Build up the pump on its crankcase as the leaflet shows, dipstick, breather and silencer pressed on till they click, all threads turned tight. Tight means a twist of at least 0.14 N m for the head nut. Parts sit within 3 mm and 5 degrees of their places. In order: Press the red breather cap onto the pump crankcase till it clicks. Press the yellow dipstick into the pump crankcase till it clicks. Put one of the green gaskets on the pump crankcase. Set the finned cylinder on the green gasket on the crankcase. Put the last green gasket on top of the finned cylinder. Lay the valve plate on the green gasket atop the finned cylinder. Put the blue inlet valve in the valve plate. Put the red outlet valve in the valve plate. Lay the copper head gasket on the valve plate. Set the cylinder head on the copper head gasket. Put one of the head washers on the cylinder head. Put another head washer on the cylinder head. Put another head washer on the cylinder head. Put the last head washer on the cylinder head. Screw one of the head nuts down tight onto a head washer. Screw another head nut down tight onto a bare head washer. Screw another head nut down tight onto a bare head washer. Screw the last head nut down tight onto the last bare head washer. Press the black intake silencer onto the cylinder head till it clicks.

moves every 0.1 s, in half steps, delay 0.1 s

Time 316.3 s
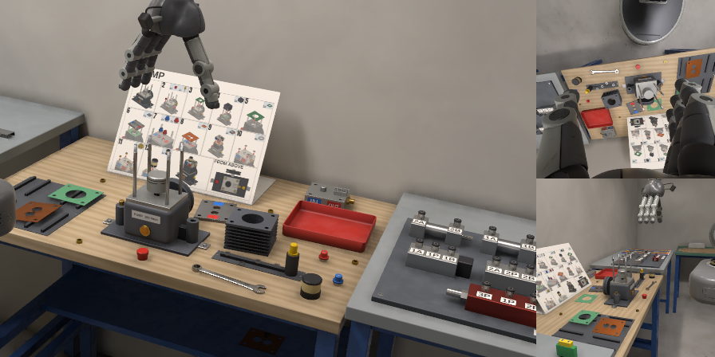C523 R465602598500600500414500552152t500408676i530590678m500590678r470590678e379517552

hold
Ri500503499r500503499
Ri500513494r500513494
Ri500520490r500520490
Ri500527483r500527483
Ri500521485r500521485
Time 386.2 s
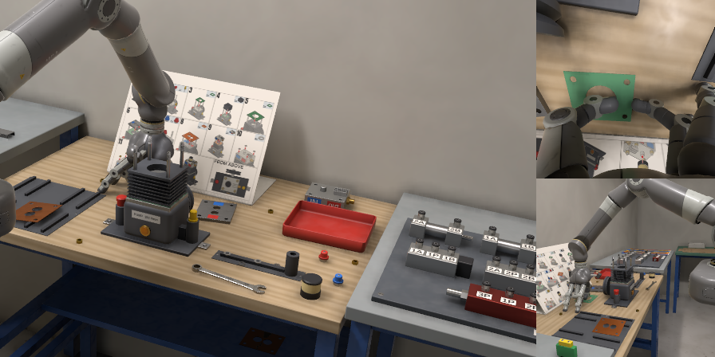C523 R445700688499600500404499528019t500477658i530611667m500519660r470612667e421567617

R500434498i500494504r500492505
R500406496i500495503r500493504
R501390490i500495503r500493504
R500384480i500495503
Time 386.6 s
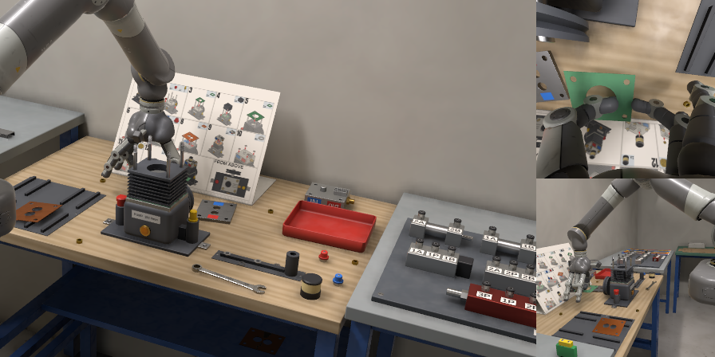C523 R445682687501600500404501528019t500477658i530604671m500519660r470603672e418555611

R501384468
R500388456498502502500
R501392448498504502500
R501396442
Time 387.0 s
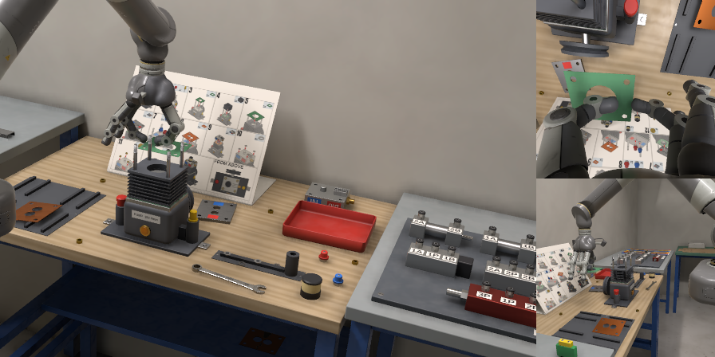C523 R445657679500600500404500529019t500477658i530601673m500519660r470601673e412541598

R502404432498502500500
R501420420498504500500
R501446407
R505472397498504502500
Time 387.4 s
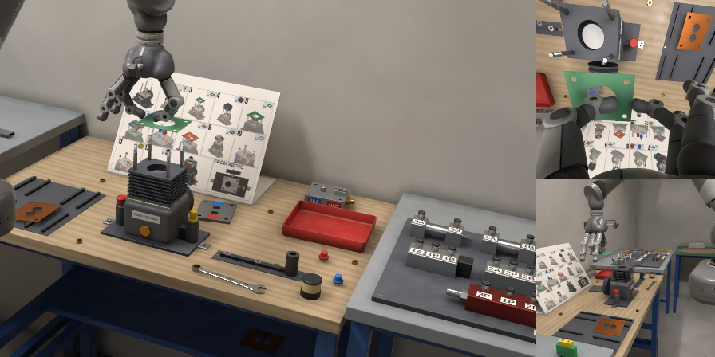C523 R446640661501600501405501531019t500477658i530601673m500519660r470601673e404529582

R503494399498506502500
R502512415
R501522444498502500500
R501524472
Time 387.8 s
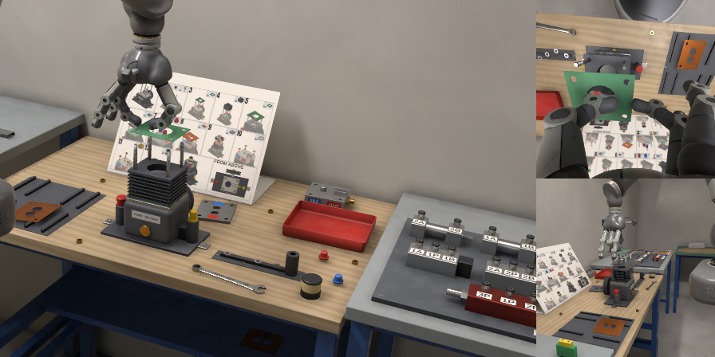C523 R446641644500600501406500533019t500477658i530601673m500519660r470600673e398524572

R501516490
hold
R500502498
hold
R500500500
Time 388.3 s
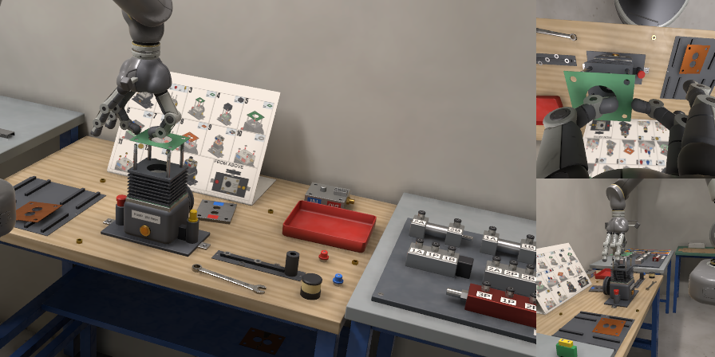C523 R447643642500600500406500533019t500477658i530601673m500519660r470600673e398524572

hold
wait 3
R498504500498502498500
R498508498
R498514498
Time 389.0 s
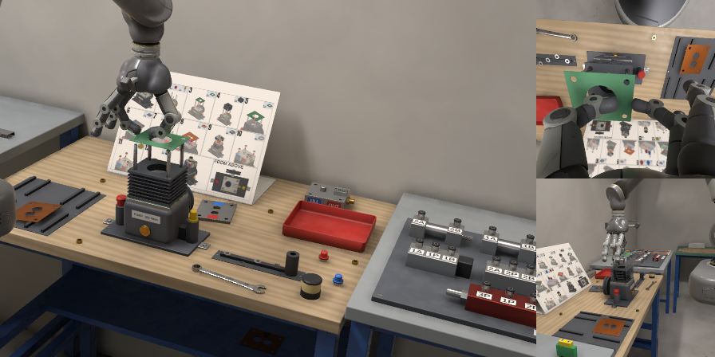C523 R446644642501600499406501534019t500477658i530601673m500519660r470600673e398524573

R498516498500500498500
R500514500
R500510500
hold
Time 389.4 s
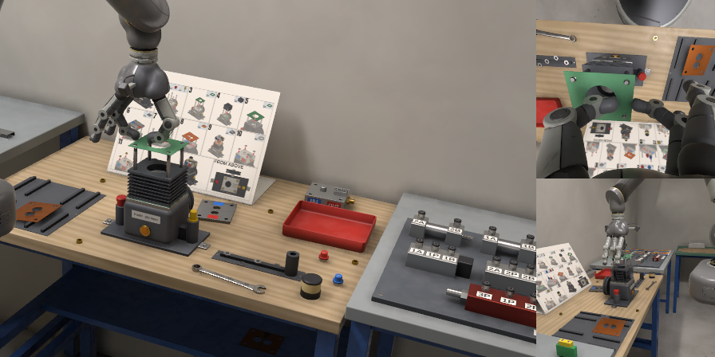C523 R446647642502600499406502534019t500477658i530601673m500519660r470600673e399524573

hold
hold
R500504500
R500510500
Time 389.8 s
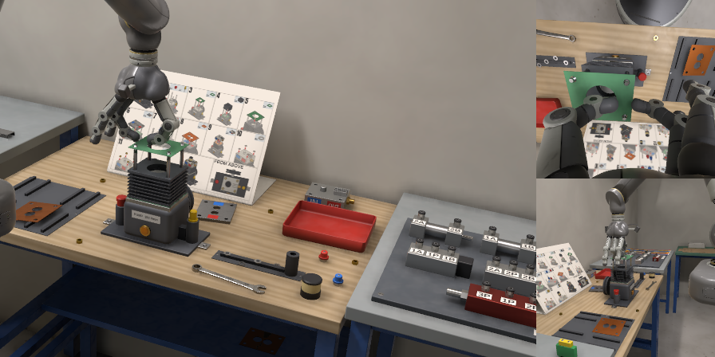C523 R446648642502600499406502534019t500477658i530601673m500519660r470600673e399525574

R500516500
R500518500
R500516500
R500512500
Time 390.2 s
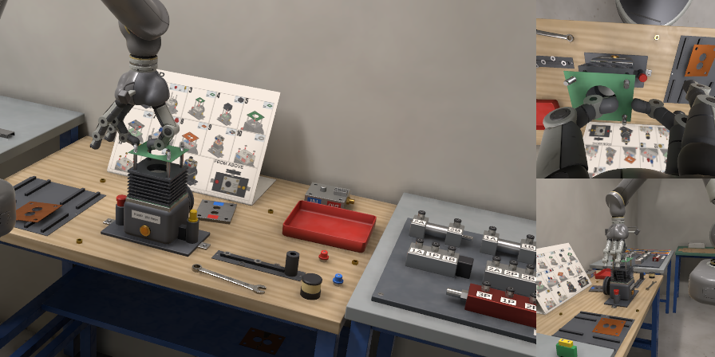C523 R446651642502600499406502534019t500477658i530601673m500519660r470600673e401525575

R500506500
R500502500
hold
hold
R500510500
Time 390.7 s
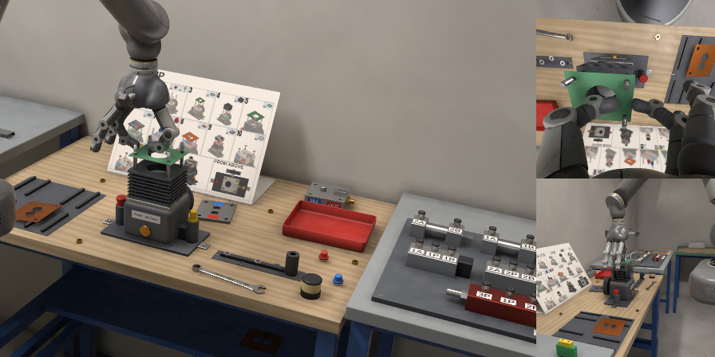C523 R446652642502600499406502534019t500477658i530601673m500519660r470600673e401526575

R500522500
R500532500
R500534500
R500526500
